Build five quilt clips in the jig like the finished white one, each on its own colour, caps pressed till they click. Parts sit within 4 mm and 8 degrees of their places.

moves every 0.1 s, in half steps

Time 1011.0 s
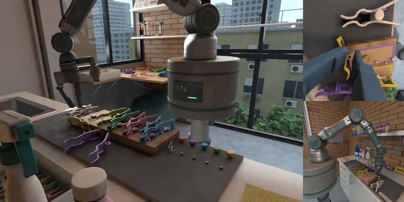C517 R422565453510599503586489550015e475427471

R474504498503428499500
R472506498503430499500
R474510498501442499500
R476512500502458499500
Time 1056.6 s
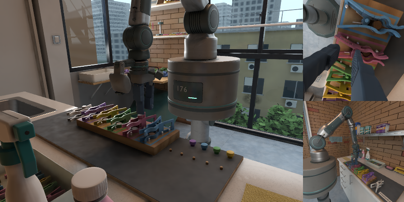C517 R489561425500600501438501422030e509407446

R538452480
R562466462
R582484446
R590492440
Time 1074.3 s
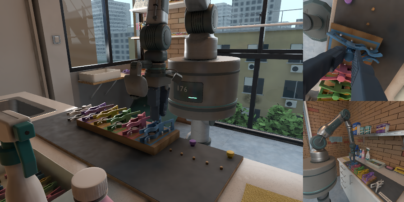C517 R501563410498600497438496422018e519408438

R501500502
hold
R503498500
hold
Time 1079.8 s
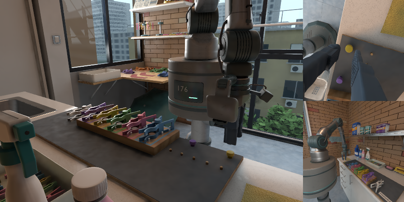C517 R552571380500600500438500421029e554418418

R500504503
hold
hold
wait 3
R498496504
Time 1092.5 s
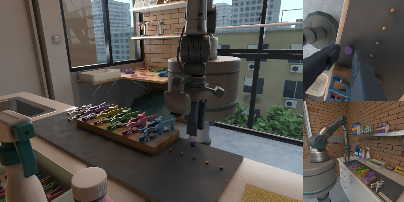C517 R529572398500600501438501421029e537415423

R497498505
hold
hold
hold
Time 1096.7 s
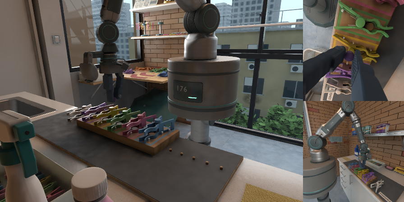C517 R456558448499600497438497422018e495406466

R412512559500500503500
R422516554
R446518538
R467516523
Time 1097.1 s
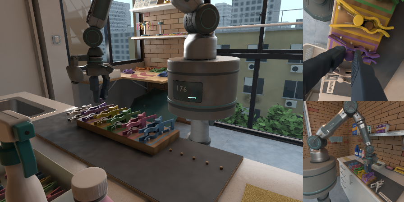C517 R441561458498600496438496422018e486411474

R486514511
R494508505
R501504502
R503502500
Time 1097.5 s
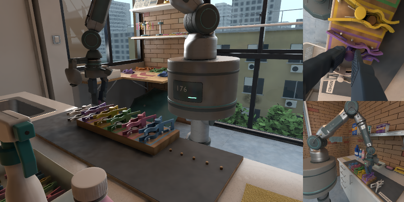C517 R439563459498600497438496422018e483414475

hold
hold
R503496500
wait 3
R504498499
R506498498
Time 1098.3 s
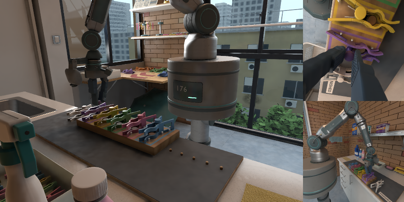C517 R439564459498600497438496422018e483414474

hold
hold
R504496502
hold
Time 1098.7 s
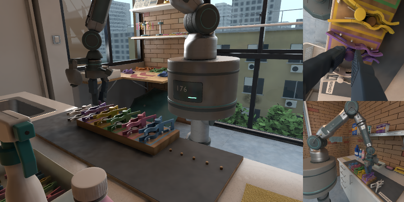C517 R440564459498600497438496422018e483414474

R503498500
R504504499
R506510498500498500500
R504510499
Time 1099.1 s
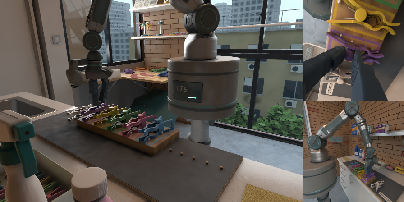C517 R440565458498600497438496422018e483415474

R503508500
R504504502
R504504502
hold
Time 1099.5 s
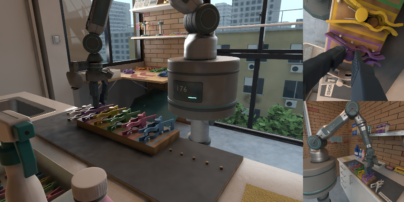C517 R440566458498600497438496421018e482416474

R503500500
hold
hold
R503500500500500500511
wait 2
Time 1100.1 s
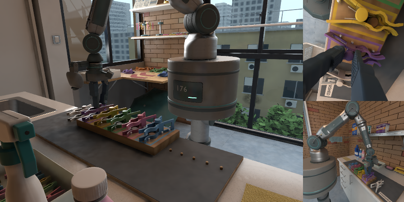C517 R440566458498600497438496421027e482416474

hold
hold
hold
R503496500
R502488499
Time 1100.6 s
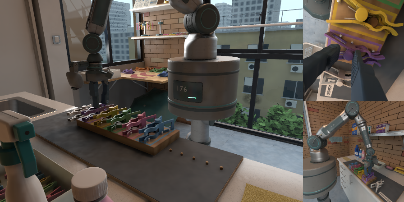C517 R440566458498600497438496421029e482416474

R503480500
R504476502
R509480508502500499500
R515490516505500496500
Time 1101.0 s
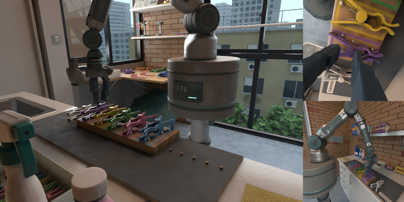C517 R441562459499600497438497421029e484413474

R519500518506500495500
R513506513
R508510507
R504514502
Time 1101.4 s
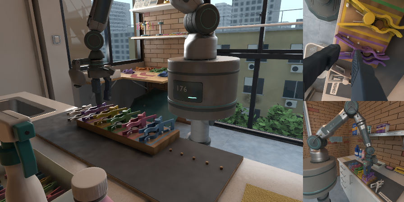C517 R443564462500600500438500421029e484413475

R506518501
R506522501
R506526501
hold
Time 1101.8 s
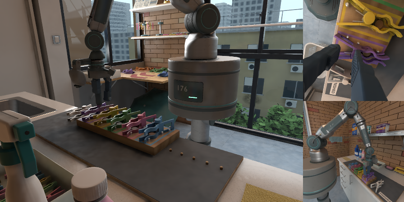C517 R443564462500600499438499421029e483414475

hold
R506514501
R506500501502500499531
R508470501
R512438499
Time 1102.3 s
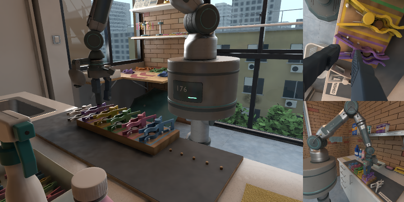C517 R443562461501600500438500421032e485412475

R524412494
R537406486
R550414476
R560430469
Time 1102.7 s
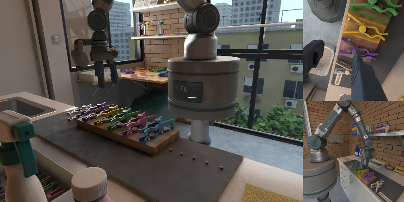C517 R450544459500600500438500421060e499399477

R560454469
R553476474
R536496485
R519506493
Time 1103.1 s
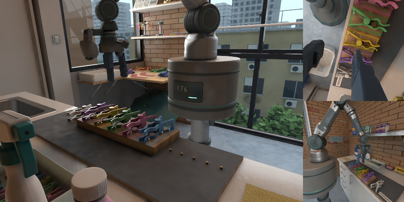C517 R460538453500600500438500421060e507393475

R510506497
hold
hold
hold
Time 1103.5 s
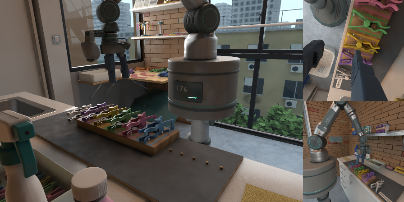C517 R461539453500600500438500421060e507394475

R503498500
hold
hold
hold
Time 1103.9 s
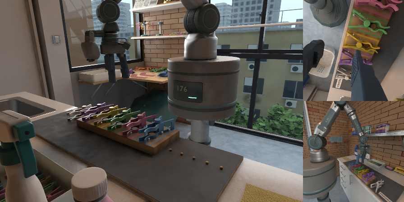C517 R461539453500600500438500421060e507394475

hold
hold
hold
hold
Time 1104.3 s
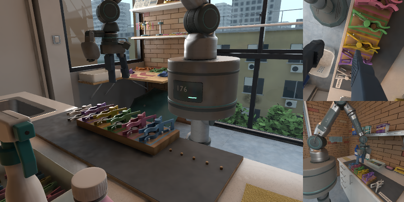C517 R461539453500600500438500421060e507394475

done
